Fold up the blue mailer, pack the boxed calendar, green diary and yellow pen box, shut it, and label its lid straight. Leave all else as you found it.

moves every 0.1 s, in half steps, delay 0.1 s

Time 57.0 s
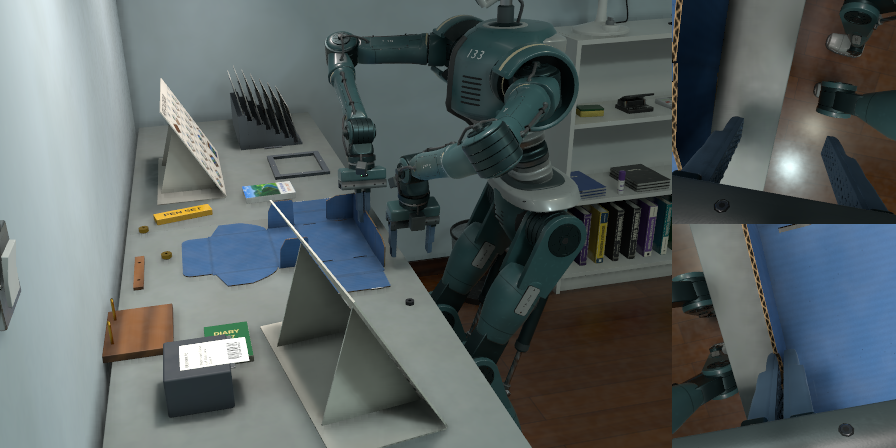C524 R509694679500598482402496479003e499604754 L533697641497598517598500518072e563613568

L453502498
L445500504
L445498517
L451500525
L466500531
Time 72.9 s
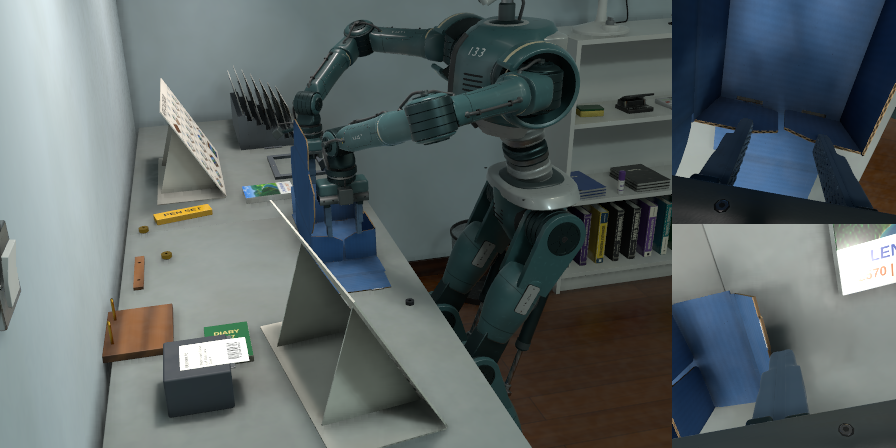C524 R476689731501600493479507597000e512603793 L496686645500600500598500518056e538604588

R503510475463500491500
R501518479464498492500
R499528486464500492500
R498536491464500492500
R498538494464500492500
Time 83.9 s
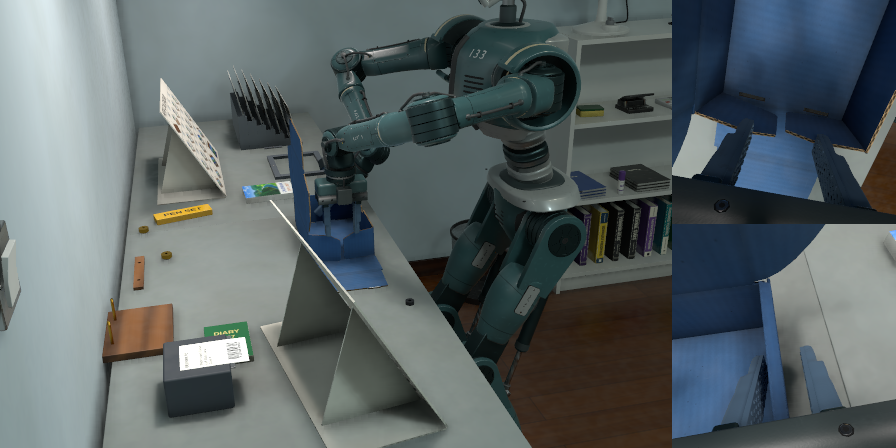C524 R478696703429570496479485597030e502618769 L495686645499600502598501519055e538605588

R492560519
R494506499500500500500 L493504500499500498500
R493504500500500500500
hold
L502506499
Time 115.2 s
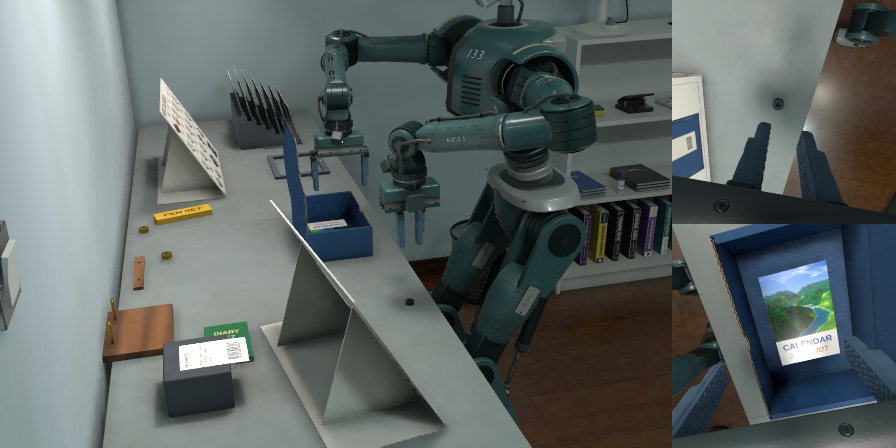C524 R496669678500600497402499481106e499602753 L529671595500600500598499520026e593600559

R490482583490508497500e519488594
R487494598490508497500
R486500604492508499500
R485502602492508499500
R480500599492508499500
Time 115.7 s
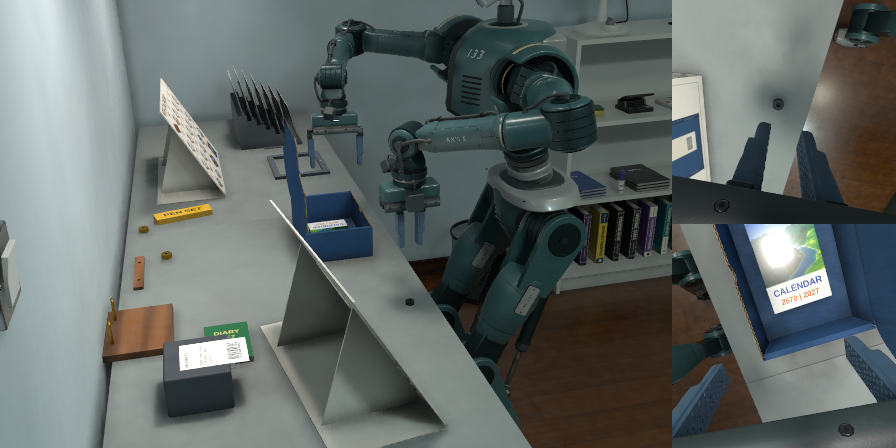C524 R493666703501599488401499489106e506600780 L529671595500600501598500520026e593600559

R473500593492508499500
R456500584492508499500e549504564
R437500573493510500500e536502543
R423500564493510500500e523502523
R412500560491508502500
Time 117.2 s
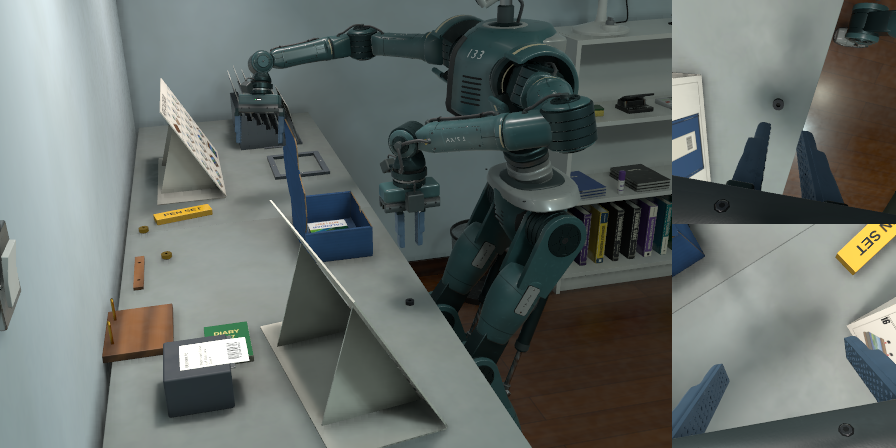C524 R440666753496594466401500510106e514606795 L529671595500600500598499520026e593600559

hold
R500500500
hold
B500501501
B501504502
B503507503
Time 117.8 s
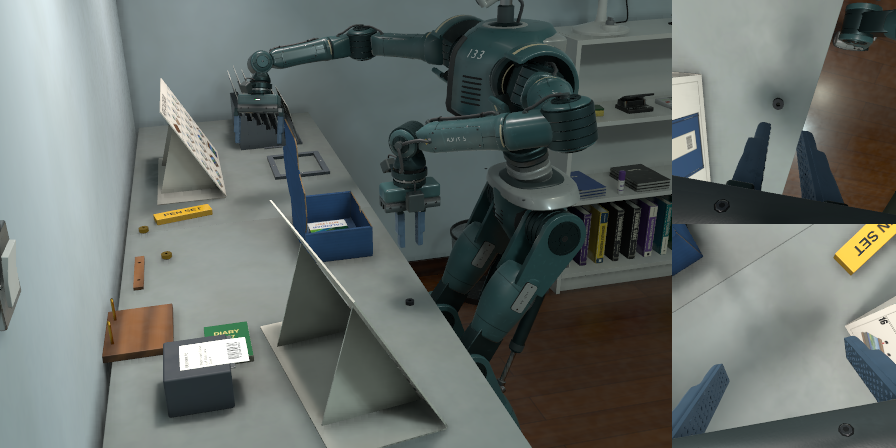C524 R440666752496594466401500510106e514606795 L529671595500600500598500520026e593600559

B504510504
R499500498 B504513505
B505516507
B506519508
B507521509
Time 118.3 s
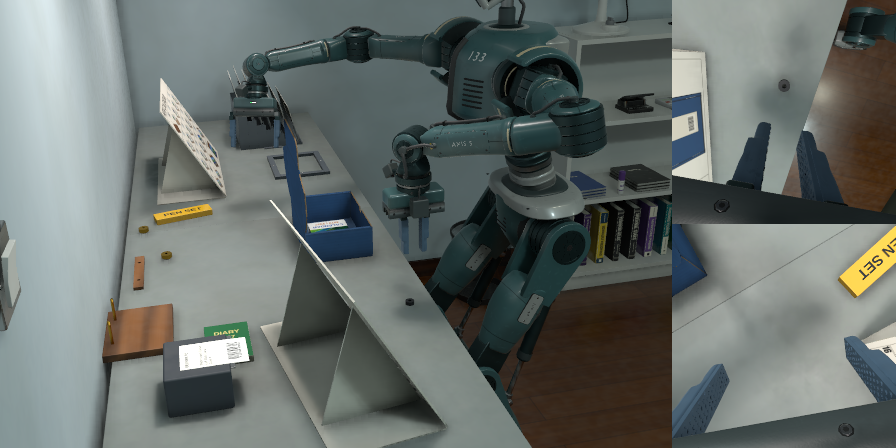C524 R438666742497594466400500508106e511606787 L530671586500600500597500522026e594600552

B508523510
B509525511
B509527512
B510530513
B511532514
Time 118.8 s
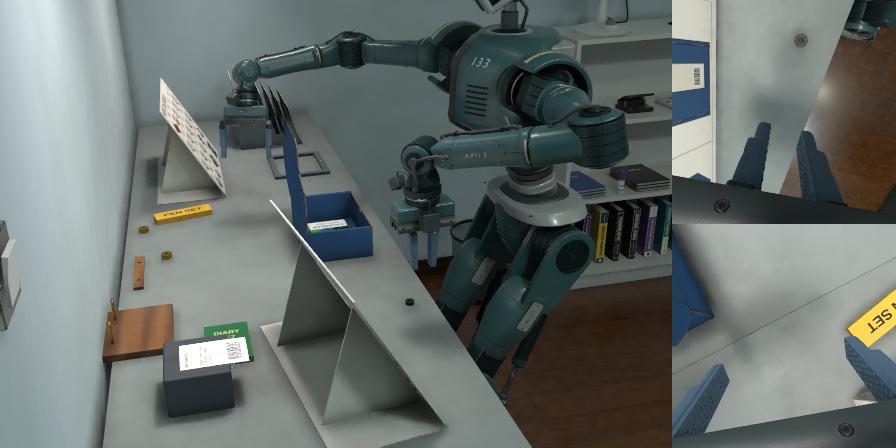C524 R434666720498594466400500504106e506606769 L533671569500600500596499527026e599600538

B511533514
B511534515
B512536515
B512537516
B512538517
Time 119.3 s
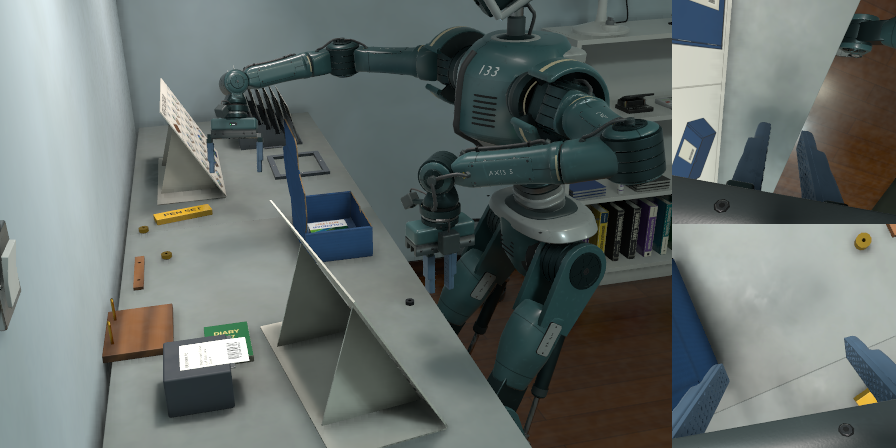C524 R431666691500594466400500498106e500606744 L538671545500600500595500532026e605600519

B512538517
B513539517
B513539517
B513539517
B513539516
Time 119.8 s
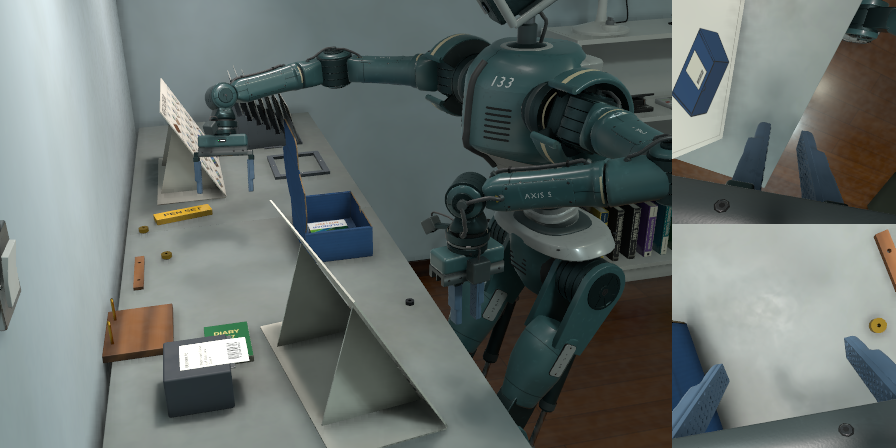C524 R429666657502594466400500492106e494606715 L546671519500600501592499538026e614600497

B513538516
B512537516
B512537516
B512536516
B511534515
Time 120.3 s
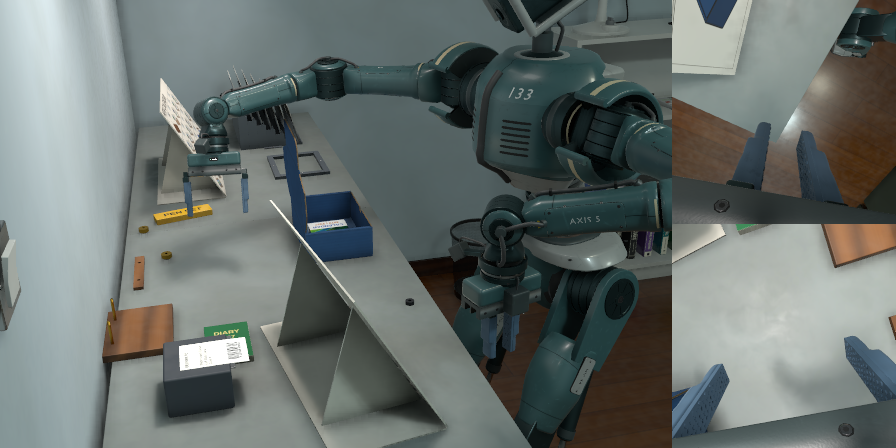C524 R430666624505594466401500486106e491606686 L555671494500600501590500544026e625600476

B511532514
B510531513
B510530513
B509527512
B508525511
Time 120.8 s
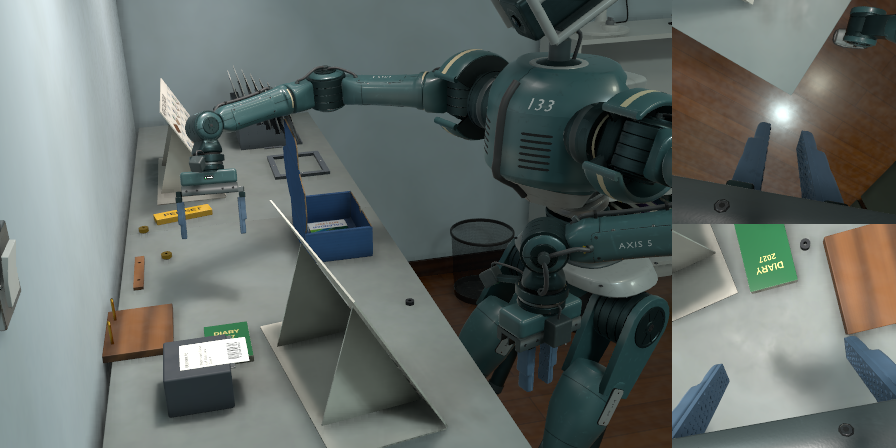C524 R432666597506594466402500480106e490606661 L563671473500600501587500549026e634600459

B507522510
B507520509
B506518507
B505515506
B504512505
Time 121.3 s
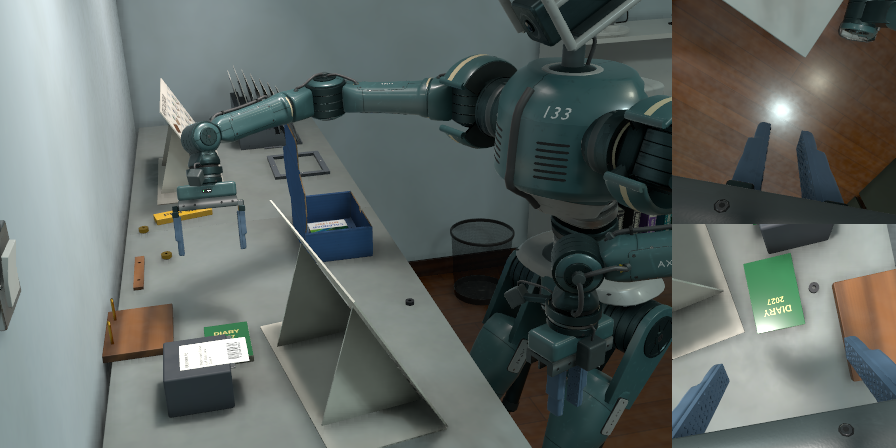C524 R434666580507594467403500477106e489606645 L569671460500600501586499552026e641600448

B503509504
B502506503
B502503502
hold
hold
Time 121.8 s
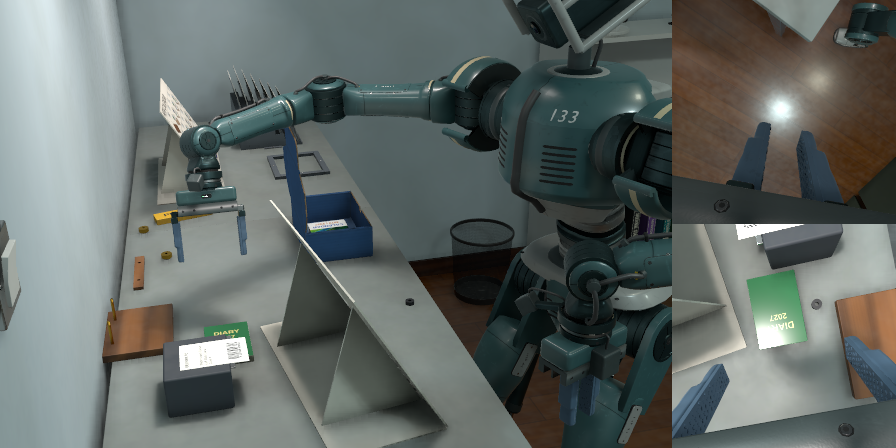C524 R435665574508594467403500476106e489606639 L572671456500600501585500553026e644600444

hold
hold
hold
R500510497
R501522494497502500500
R501534492
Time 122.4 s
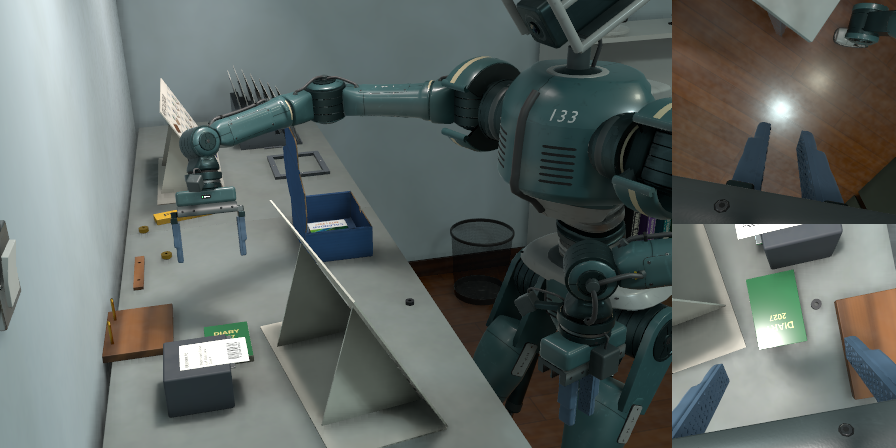C524 R435666574508594467403500476106e489607638 L571671456500600501585500553026e644600444

R503540490496502498500
R503534490496502498500
R501526494497502500500
R500514497
hold
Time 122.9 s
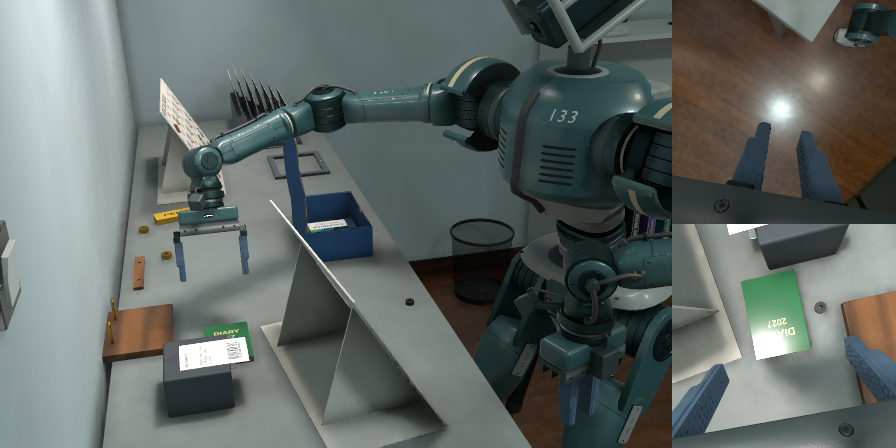C524 R435675571508593463402500478106e489611637 L571671456500600501585499553026e644600444

hold
hold
R504518495
R508540491
R512570486502502499500
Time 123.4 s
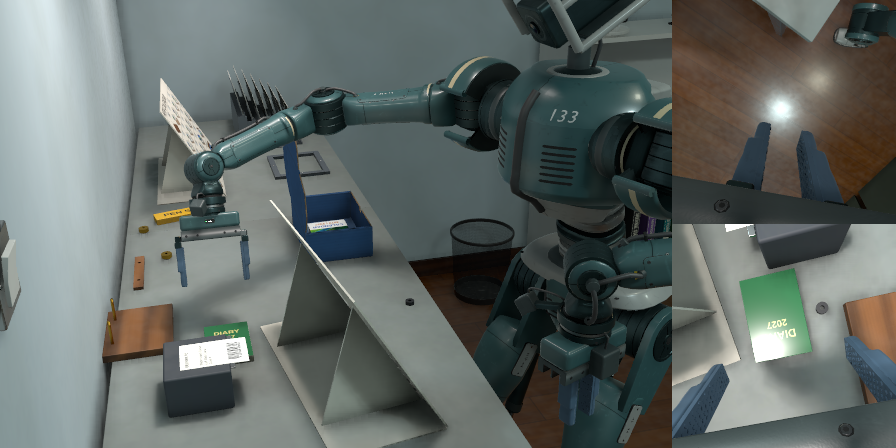C524 R436679571508593463402500478106e489612637 L571671456500600501585500553026e644600444

R513588485e499530478
R510590490
R505576496
R503550498
R500526500
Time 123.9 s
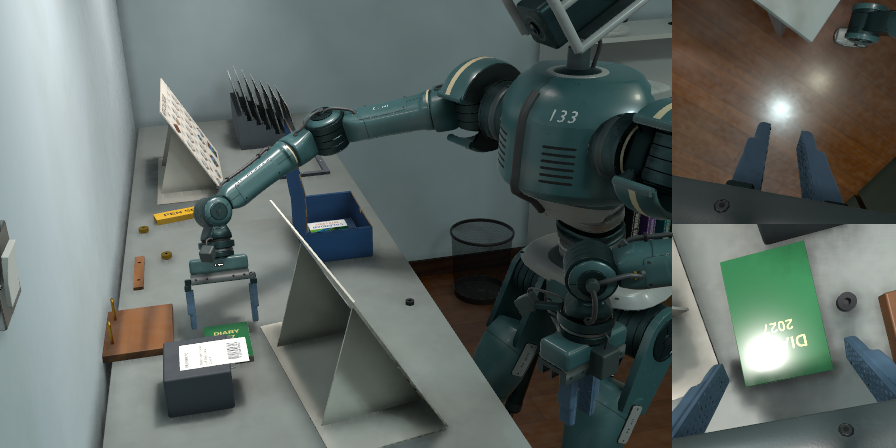C524 R439700568509593464402501478106e489621632 L571671456500600501585499553026e644600444

R500510500
hold
hold
R500500500500500500467
hold
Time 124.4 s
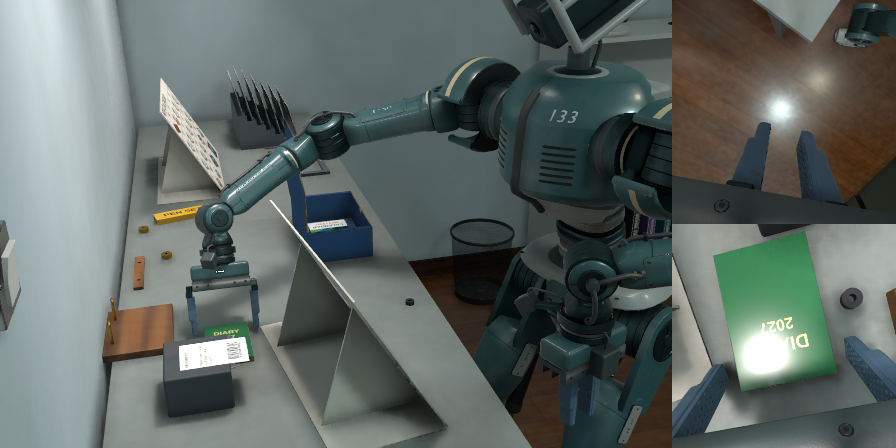C524 R439702568508593464402500478106e490623631 L571671456500600501585500553026e644600444

hold
hold
hold
hold
R500496500500500500490
R500486500
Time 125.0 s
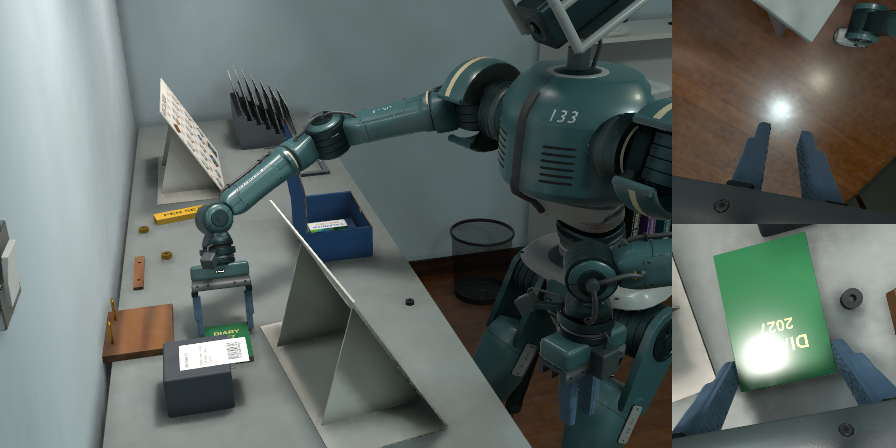C524 R439702568508593464402500478084e490623631 L571671456500600501585499553026e644600444

R500470500
R500444500
R500418500
R502402499e498452524
R502396499e501450522
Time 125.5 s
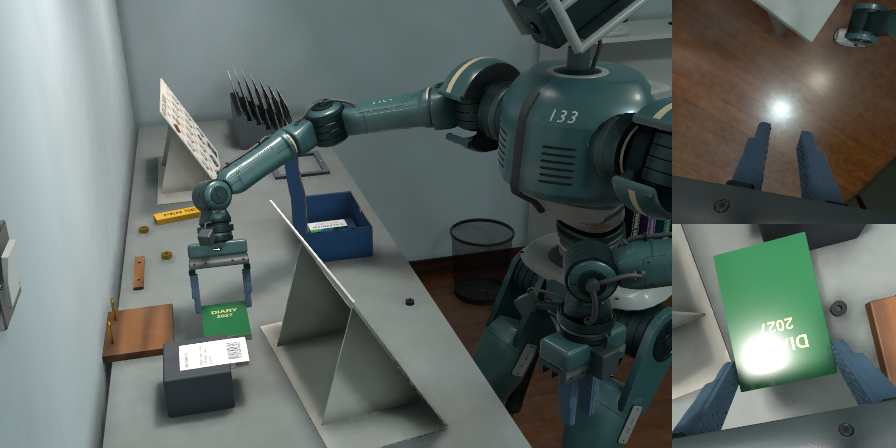C524 R439688568508593464402500479084e489618635 L571671456500600501585499553026e644600444

R502394499e498454514
R500394500499498498500e501458512
R503394500e500462510
R500392500e502456503
R500396500
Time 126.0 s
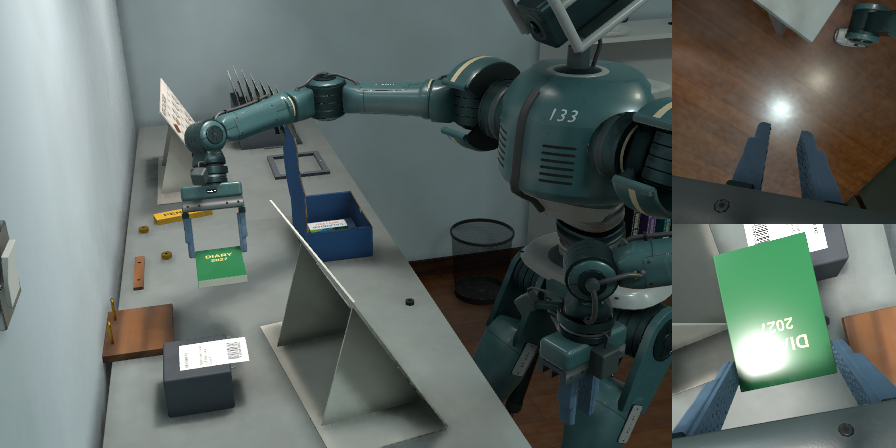C524 R439658568508593464402500478084e489605639 L571671456500600501585500553026e644600444

R502394499
R502394499
R500396500
R500400500500498500500e501456482
R502410499e503456480
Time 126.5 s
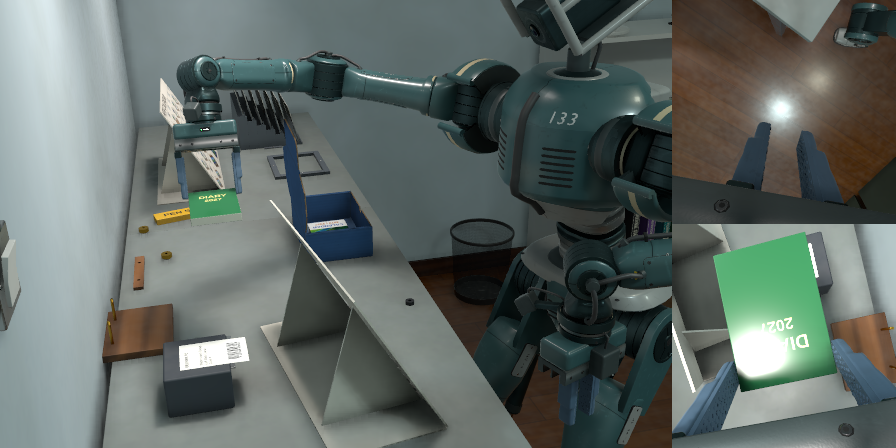C524 R438629568508593464402500478084e490594637 L571671456500600501585499553026e644601444

R502432499
R500458500
R500478500
R500494500
hold
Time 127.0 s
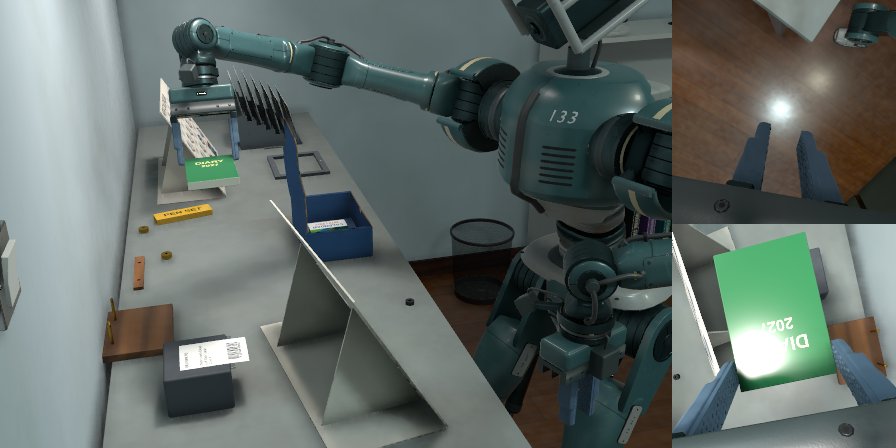C524 R439616568508593464402500478084e490587633 L571671456500600501585499553026e644601444

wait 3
B499498500
B499496500
B498494500
B497491500
B496488499
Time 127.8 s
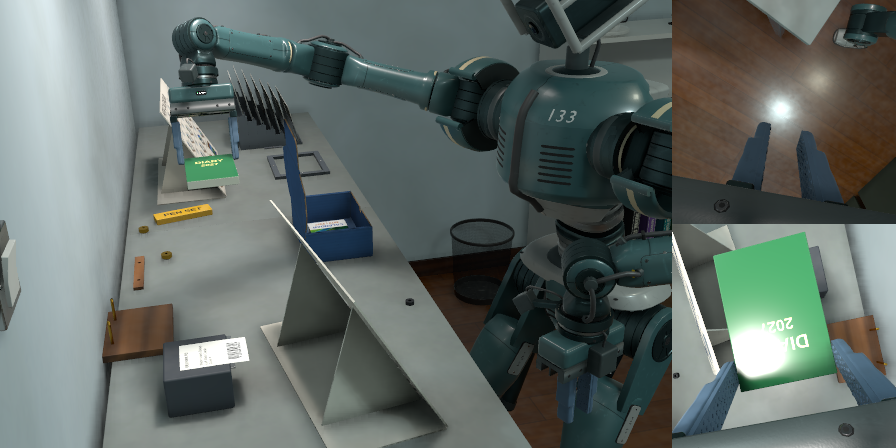C524 R438616569508593464402500478084e490587634 L571671458500600501585499553026e644601446

B495485499
B494483499
B493481500
B492479500
B492476499
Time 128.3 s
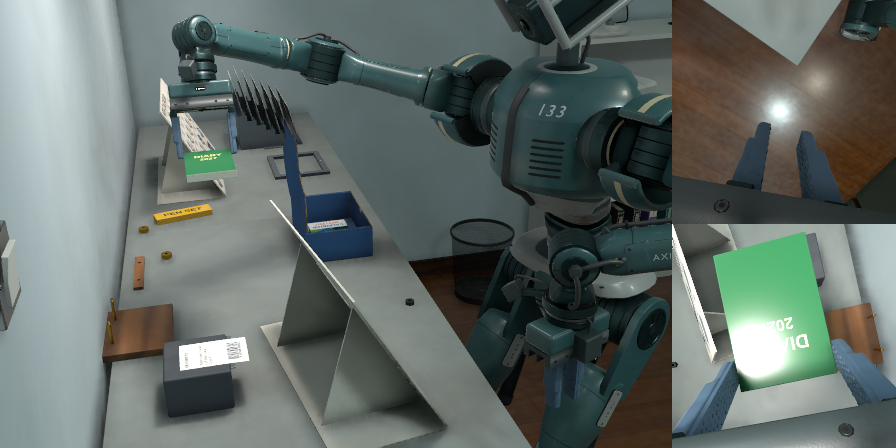C524 R436616579508593464402500478084e488587643 L569671467500600501585499552026e642601454

B491474499
B490472499
B490470499
B490469499
B489468499
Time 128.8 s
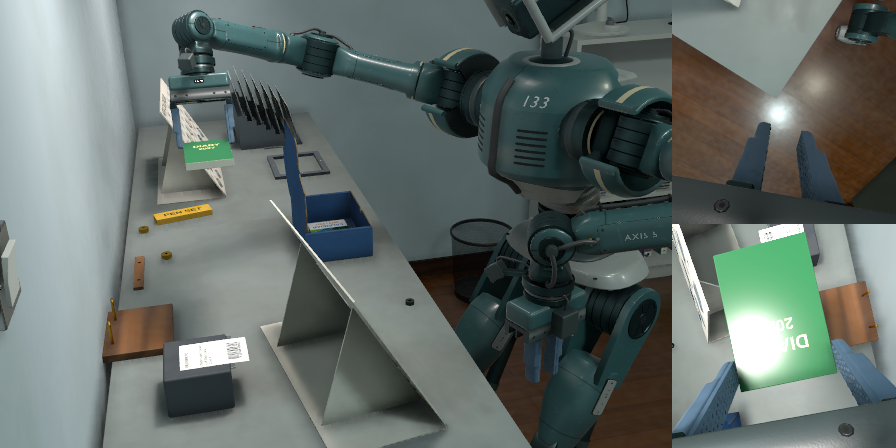C524 R433616594508593464402500478084e485587659 L565671482500600501585500552026e638601469

B488466499
B487464499
B487463499
B487463499
B487462499
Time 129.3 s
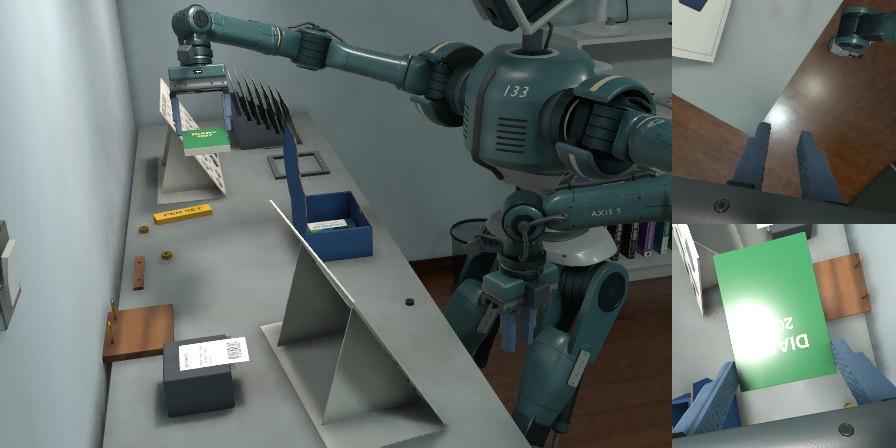C524 R429616615508593464402500479084e481587679 L561671502500600501586499552026e633601489

B487461498
B486461498
B486461499
B486461499
B487461499
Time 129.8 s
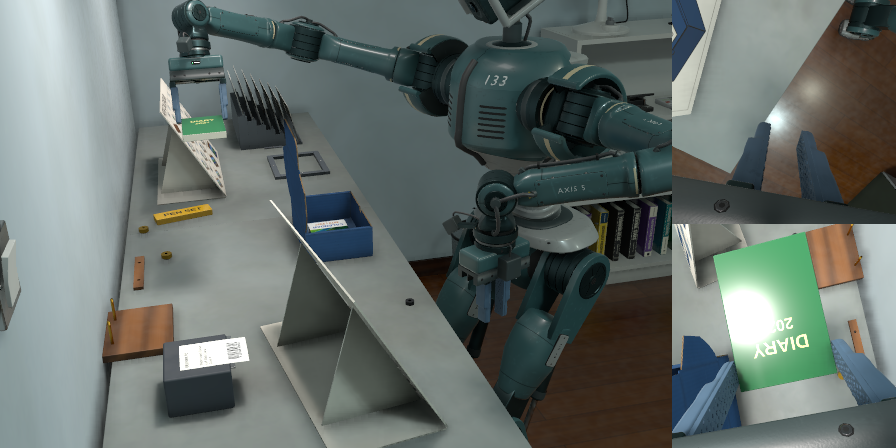C524 R424616638508593464402500479084e477587702 L556671525500600500586499551026e628601511

B487462499
B487462499
B487463499
B487464499
B488465498
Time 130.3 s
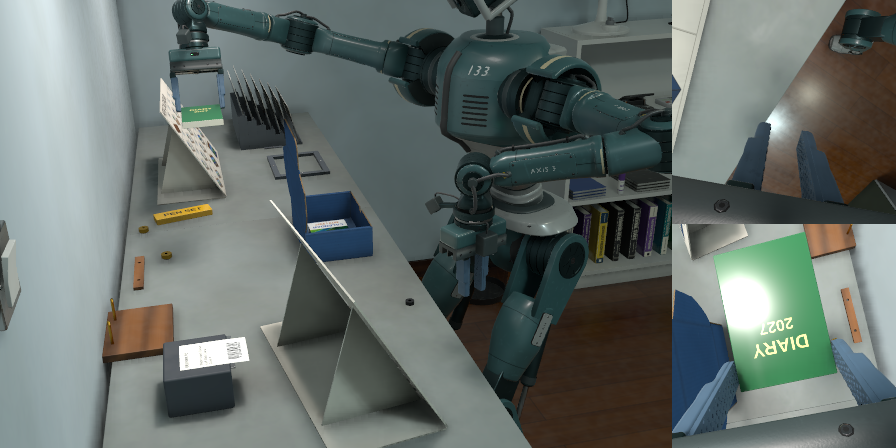C524 R420616661508593464402500480084e473587725 L551671547500600501586500551026e623601533

B488466498
B489467499
B489469500
B490471499
B491473499
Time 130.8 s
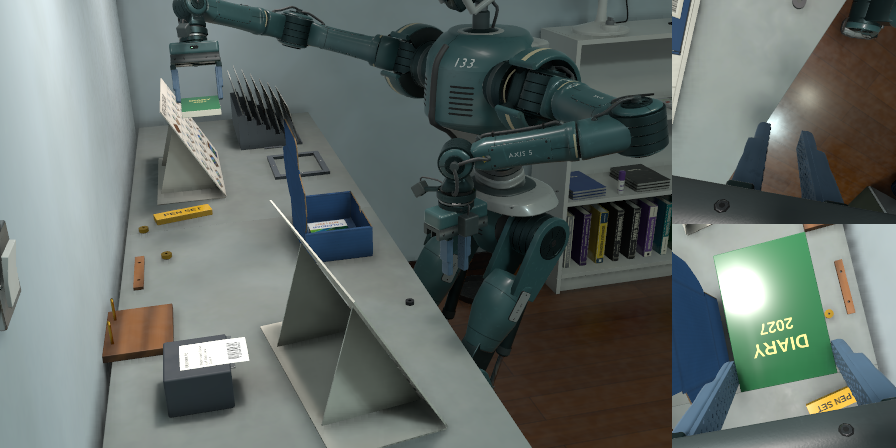C524 R416616681508593464402500480084e469587745 L546671567500600500586499551026e619601552

B491475499
B492477499
B493479499
B494481500
B494484500
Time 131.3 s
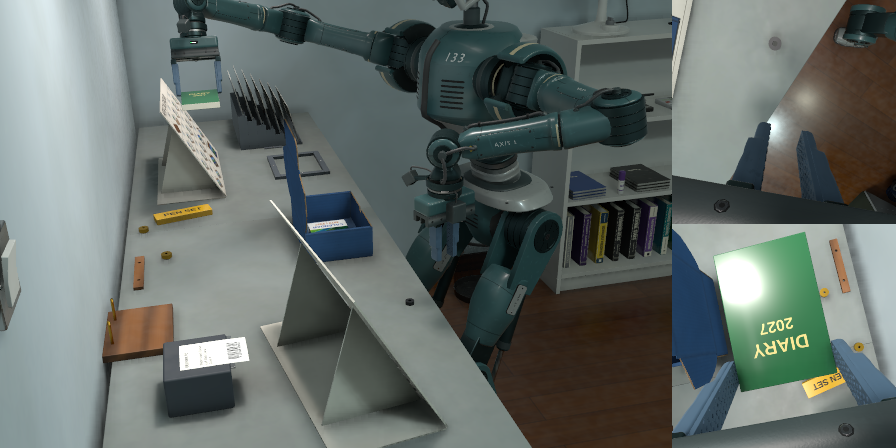C524 R413616696507593464402500481084e467587759 L543671581500600500586500550026e616601566

B495486500
B496489499
B497492499
B498494500
hold
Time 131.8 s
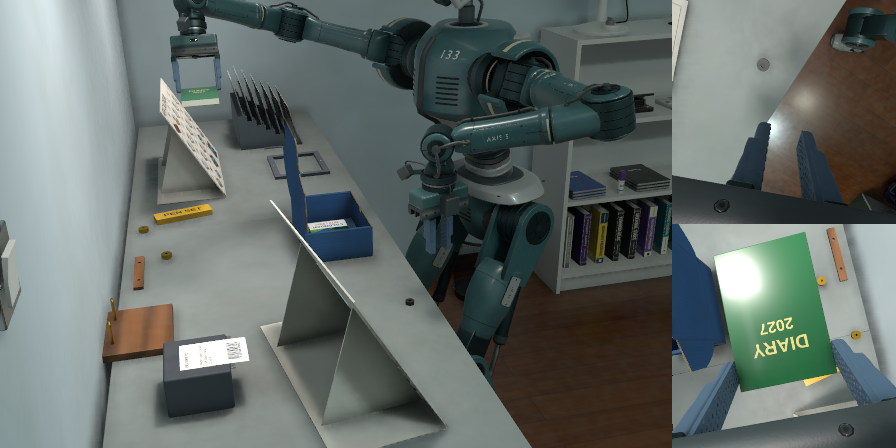C524 R412616704507593464402500481084e466587767 L542671588500600500587499550026e614601574

hold
hold
hold
hold
R516500495
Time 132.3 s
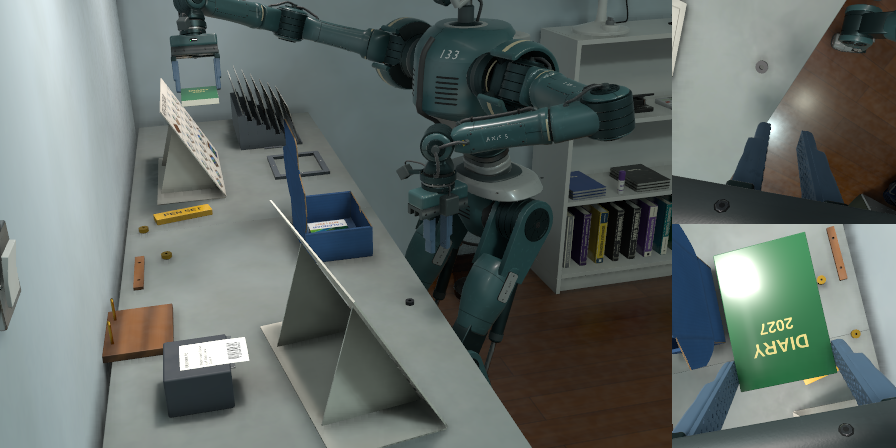C524 R412616704507593464402500481084e465587768 L542671589500600501587499550026e614601574

R537500489
R564498481
R586496477
R599498472499498498500
R605498470e513500533
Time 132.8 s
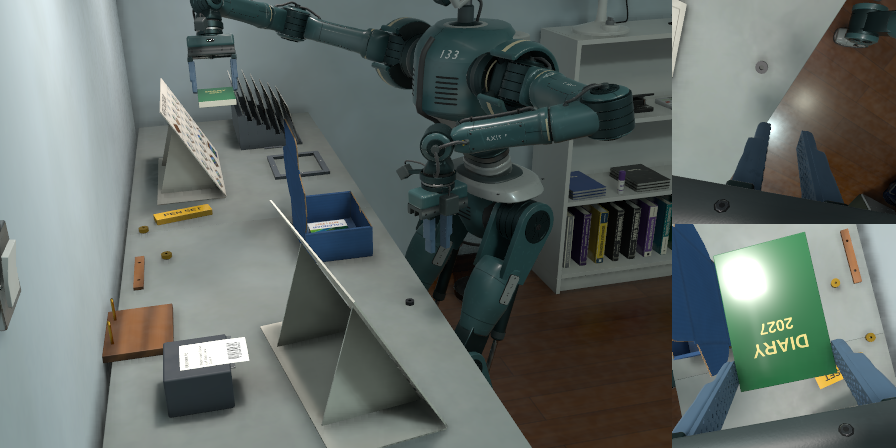C524 R425616700507593464402500481084e467588775 L542671589500600501587499550026e614601575

R607498469e513494527
R608498467e509492516
R608500467e506492508
R607500469499498498500
R608498470
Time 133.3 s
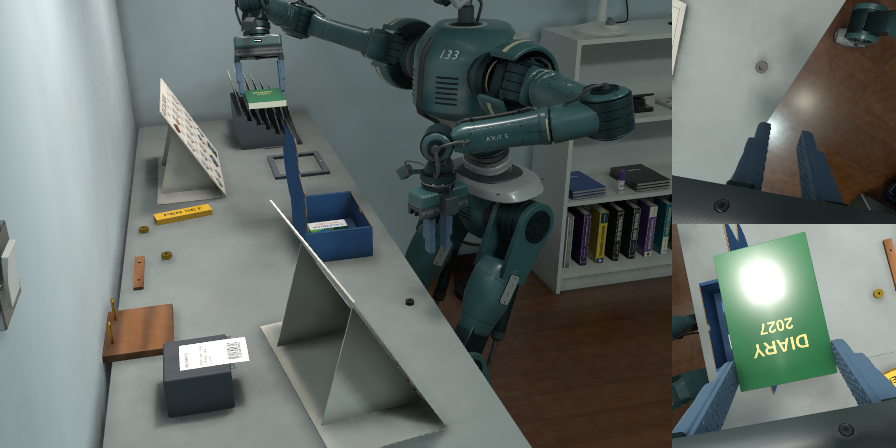C524 R454616692507593464402499480084e470587781 L542671589500600501587499550026e614601575

R608498470500498497500
R607498469
R604502468e497472472
R592516472499498498500
R573534477
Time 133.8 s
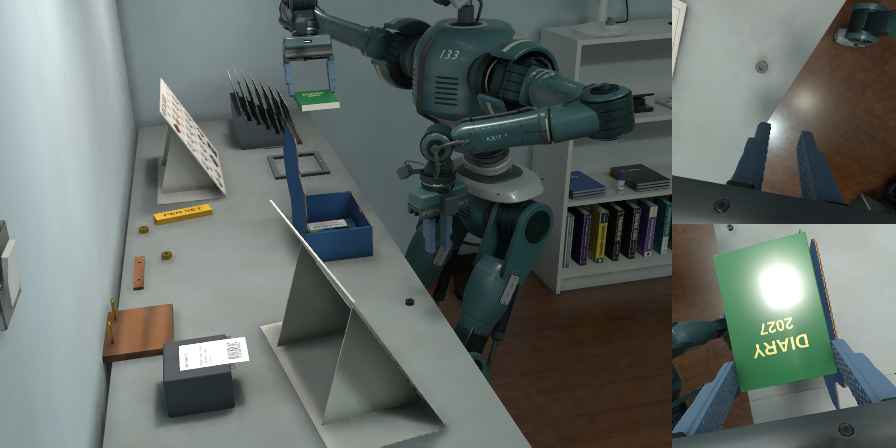C524 R483616684507593464402500480084e470582777 L542671589500600501587499550026e614601574

R543562484
R520588493
R506602498e489538499
R500606500e490540497
R500608500e489544496
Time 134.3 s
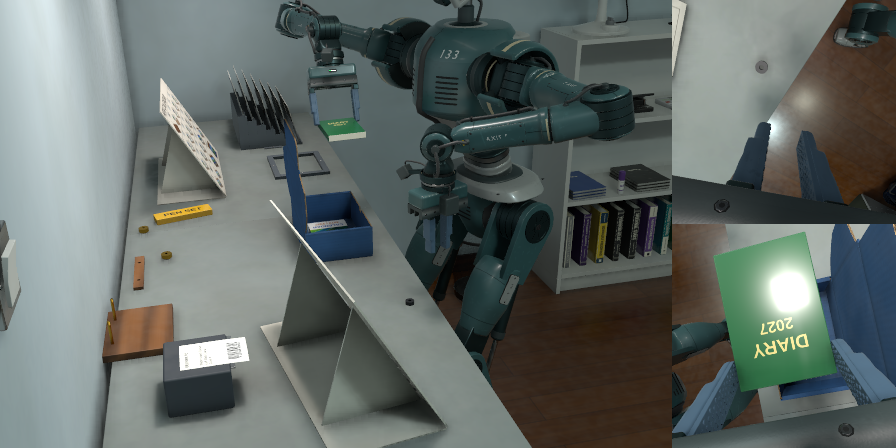C524 R494635680508593464402500479084e467586772 L542671589500600501587499550026e614601574

R498610501e490550493
R497610500e490550490
R496606498
R486596498
R476582495
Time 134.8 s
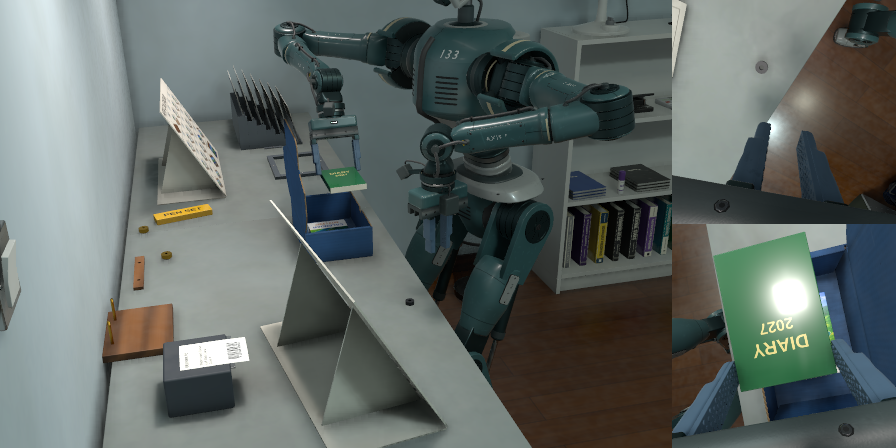C524 R494666680508593463402500478084e464600770 L542671589500600501587499550026e614601575

R471556495
R474530495
R485512497
hold
hold
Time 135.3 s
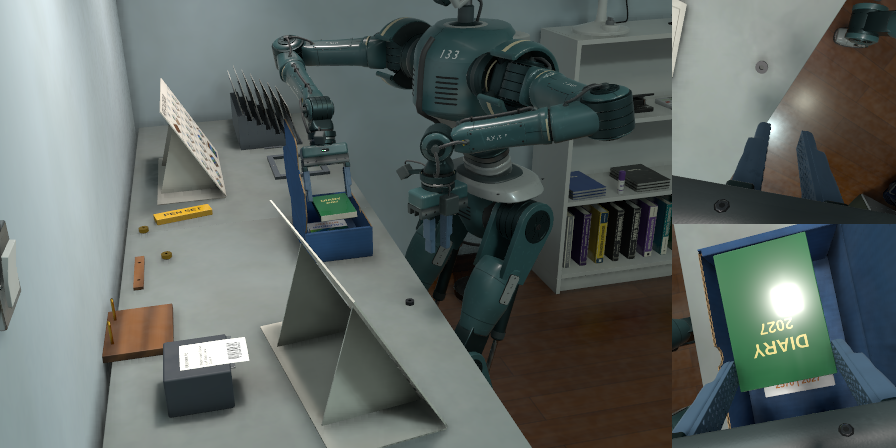C524 R488679679508593463402500478084e463607769 L542671589500600501587500550026e614601575

hold
hold
R497510502500502500500
R495526506500504500500
R493546508500504500500e501520502
R493560508500504500500e501524494
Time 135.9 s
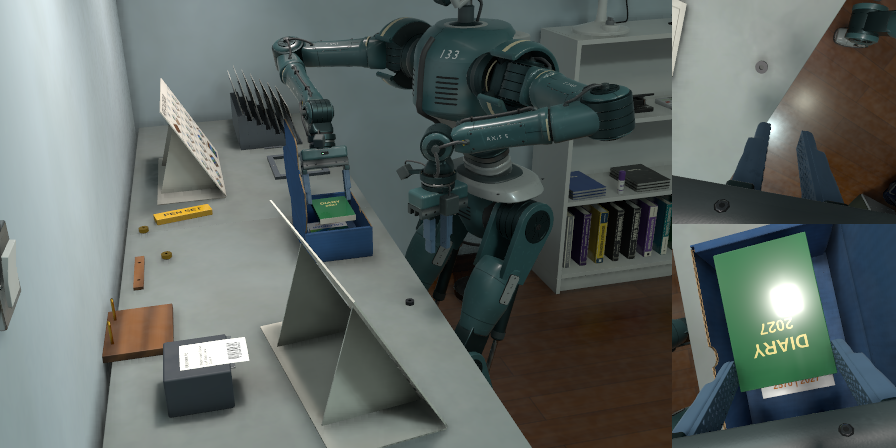C524 R488682679508593463402500480084e463608769 L542671589500600501587499550026e614601575

R496560505
R500550503
R500530500
R500516500500500500512
R500506500
